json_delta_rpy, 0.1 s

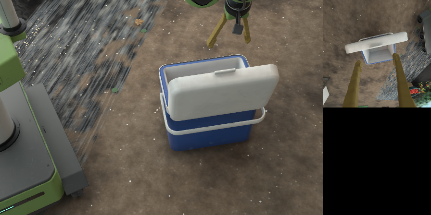R 409 766 682, -25 8 -97, -32 -95 0, 96. Camera 1207 178 1540, -59 26 -76, 45 89 -4

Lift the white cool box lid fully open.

{"done": true}
